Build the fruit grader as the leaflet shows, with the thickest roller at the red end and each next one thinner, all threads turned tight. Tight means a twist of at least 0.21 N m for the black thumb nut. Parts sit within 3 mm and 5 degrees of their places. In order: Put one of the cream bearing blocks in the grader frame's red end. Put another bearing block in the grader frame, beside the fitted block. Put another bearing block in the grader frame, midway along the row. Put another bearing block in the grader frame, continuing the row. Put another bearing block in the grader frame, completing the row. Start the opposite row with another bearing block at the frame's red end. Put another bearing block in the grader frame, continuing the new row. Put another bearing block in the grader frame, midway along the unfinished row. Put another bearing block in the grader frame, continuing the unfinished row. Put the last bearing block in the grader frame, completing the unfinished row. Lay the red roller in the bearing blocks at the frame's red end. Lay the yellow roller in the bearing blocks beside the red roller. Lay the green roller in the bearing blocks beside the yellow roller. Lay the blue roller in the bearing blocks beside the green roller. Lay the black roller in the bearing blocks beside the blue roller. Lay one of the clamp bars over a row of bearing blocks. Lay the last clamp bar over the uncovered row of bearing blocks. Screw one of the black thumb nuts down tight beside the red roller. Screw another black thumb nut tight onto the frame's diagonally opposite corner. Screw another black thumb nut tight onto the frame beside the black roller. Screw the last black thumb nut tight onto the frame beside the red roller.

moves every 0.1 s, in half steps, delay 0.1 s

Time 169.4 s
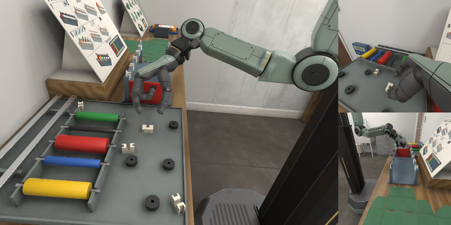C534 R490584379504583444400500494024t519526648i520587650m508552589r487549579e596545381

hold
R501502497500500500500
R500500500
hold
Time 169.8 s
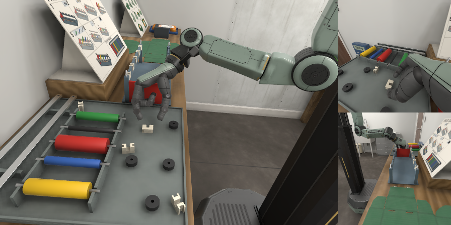C534 R490589378503582443400500494024t519526648i520587650m508552589r487549579e596545381

R498510494500502500500
R497526484500506500500
R498534479
R497532482502504499500
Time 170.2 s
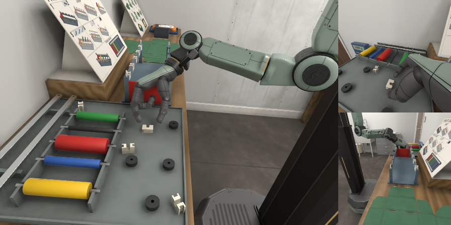C534 R490591377503582443400500496024t519526648i520587650m508552589r487549579e597545380

R495520489
R498508496
Rt500501500i500499500
Rt500506499i500495499m500500498r500500498
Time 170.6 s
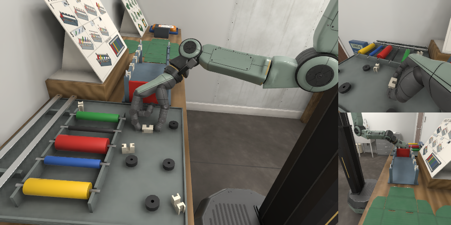C534 R489595374502582443400501498024t520526648i520586650m508552589r487549579e598545380

Rt500511498i501490498m500500496r500500496
Rt500511498i501489498
Rt500509499i501491499m500500496r500500497
R500492500t499508499m500500496r500500497
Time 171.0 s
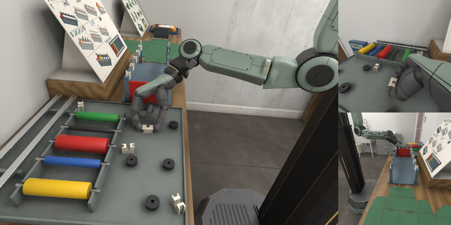C534 R489596374502582444400501498015t521532647i521580648m508552586r487549576e598545380

R500480500t499509499i500492499m500500496r500500497
R499472498507500501500t500507499i501493499m500500496r500501497
R500470496518500501500t500504499i500495499m500500496r500501497
R501470493533500501500t501502499i501497499r500501497
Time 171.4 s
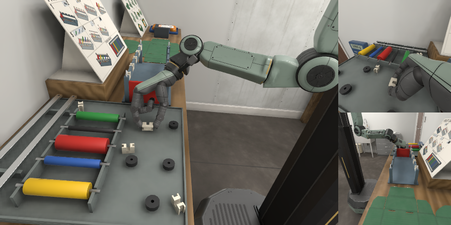C534 R489592374501584445400500498014t520533648i520580649m508552581r487549572e599545379

R502472490546498502500t501504499i501495499m500501498r500501497
R500472489553498501500t501506499i501494499m500501498
R500476489553500501500t501508499i501493499m500501498r500501498
R500480489551500502500t501509498i501492498
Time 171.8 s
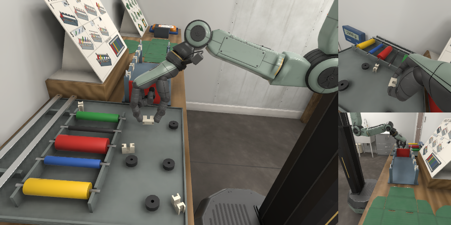C534 R489586374501597475400500497015t520532648i521580649m508553577r487551569e602545379

R500482489553500501500t501510498i501490498r500501499
R500482489553500501500
R500484489553500501500t501511498i501489498
R500492489553500501500i502488497
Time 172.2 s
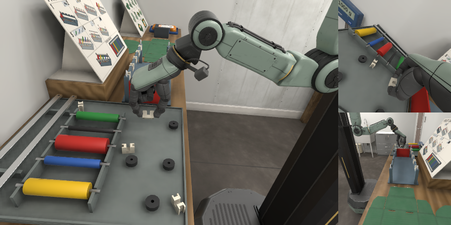C534 R489582373500599515400500498014t520533648i520579650m508554576r486552567e602545380

R499498487553498501500
R500506485555498500500
R500518485559500501500
R499530487559500501500
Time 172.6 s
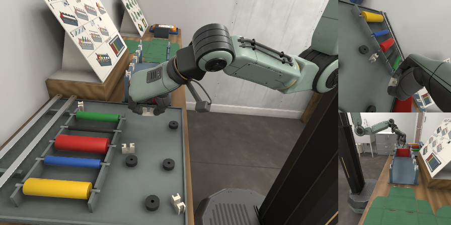C534 R489581372499585553400500498014t520533648i521579650m508554576r486552567e598545379

R499532492548500501500
R500532496533500501500
R501530497515500500500
R502530499
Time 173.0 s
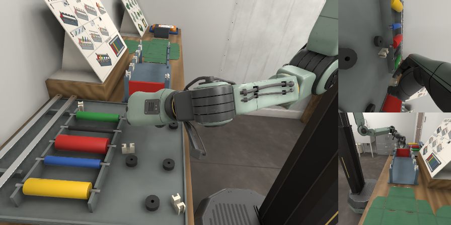C534 R489587371499560580400500498014t520533648i521579650m508554576r486552567e592545375

R500528500500498500500t501510498i501491498
R500526500t501506499i500495499
R500516500t501505499i500496499m500500501r500500501
Rr500499502
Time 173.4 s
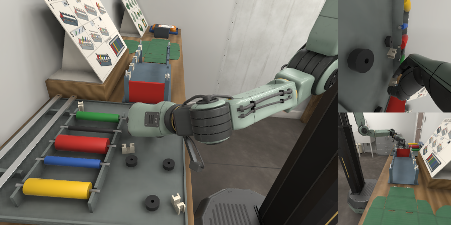C534 R489593371498558581400500497014t520533648i520579650m508554576r486552567e592545374

Rm500500502
R501500502t500505499
hold
hold
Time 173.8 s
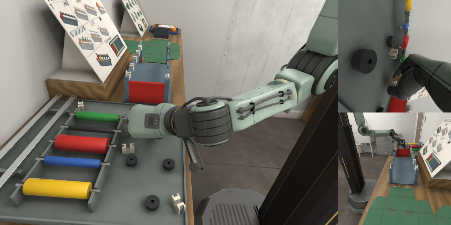C534 R489594371498558581400500497015t521533648i520580650m508553578r487551569e592545375

R500502500
R500506500
R500508500
R500508500
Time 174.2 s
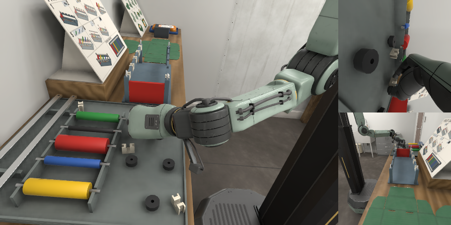C534 R489595371498558581400500497015t521533648i520580650m508553578r487551569e592545375

R500508500
R500508500
R500506500
R500504500500502500500
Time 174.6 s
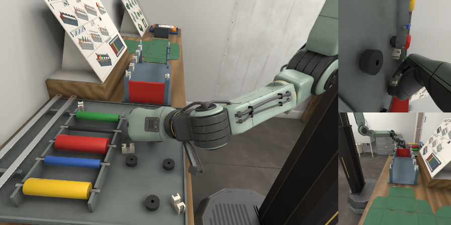C534 R489596371498558581400500497015t520533648i520580650m508553578r487551569e592545374

Rt501506499i501493499
Rt502507498i501492498m500500499
Rt502509498i501491498r500501499
Rt501504499i501496499r500500499
Rt500500501i500501500m500500501r500499500
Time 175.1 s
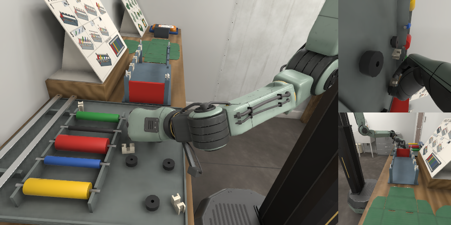C534 R489596371499558581400500498014t520533648i520579650m508553577r486551569e591545374

Rt500499500r500499501
Rt500499500i500501500
Ri500501500
Rt501499500i500502500
Rt501496500i500504500
Ri500505500
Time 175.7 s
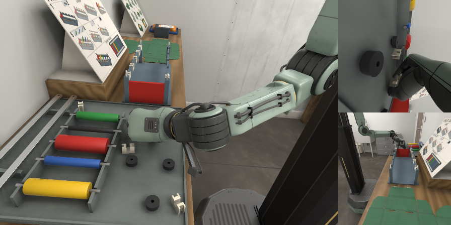C534 R489596371499558581400500498017t519531649i520581650m508553578r487550569e591545374

Rt501496500
Rt501497500i499503500
R500494500
R500482500
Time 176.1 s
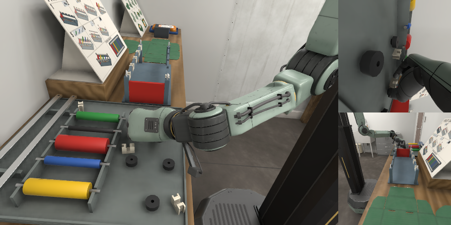C534 R489596371499558581400500498023t519527648i520586650m508554578r487550569e591545374

R500474500497504503500i500501500m500499512r500498510
R499470503491512508500t500505500i501496500m500499511
R499470503481524517500t500501500i500500501m500500509r500499508
R497470503473538527500t500502500i500499500
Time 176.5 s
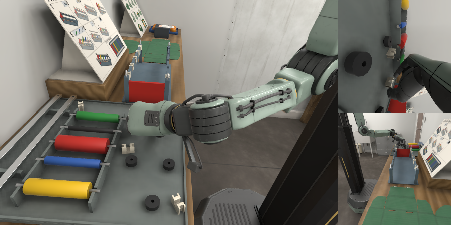C534 R489592371500561579400497502023t520527648i520586650m508552587r487548577e591545374

R498474505468546531500t500498500
R498476505466548532500
R500476504466548532500
R502478506468546531500
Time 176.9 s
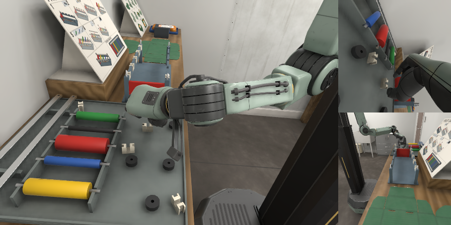C534 R489586371507579561409480537022t520527648i520586650m508553590r487548580e588544373

R502480506468546531500
R502480506466548532500
R503480507466548532500
R505482507468546531500
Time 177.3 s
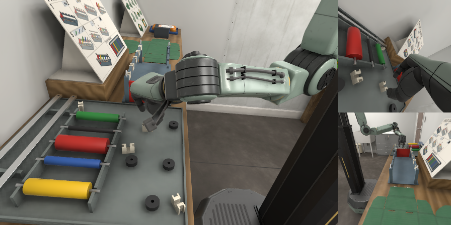C534 R490582371502593536435474572023t520527648i520586650m508553590r487548580e586544372

R509482507468546531500
R513484505466546532500
R517494504468546531500
R519510505470546531500
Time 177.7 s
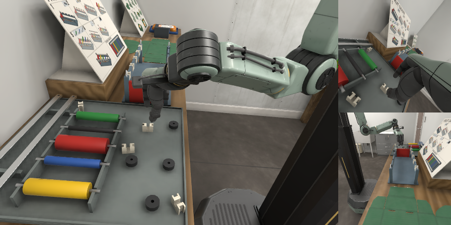C534 R491579371486598512471485595023t520527648i520586650m508553590r487548580e588544374

R514520503475534524500
R507526501487516510500
R503528501494506502500
R500526500
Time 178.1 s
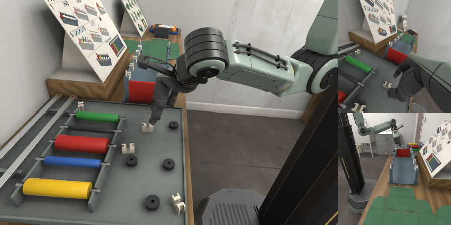C534 R493582372471596499497500600023t520527648i520586650m508553590r487548580e592545376

R500520500
hold
hold
hold
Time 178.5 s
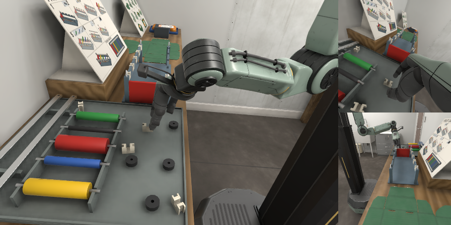C534 R493587372471596499498500600023t520527648i520586650m508553590r487548580e593545376

Rt500503500i500498500
Rt500504500i500496500
hold
Rt499504500i500496500
Ri500496500
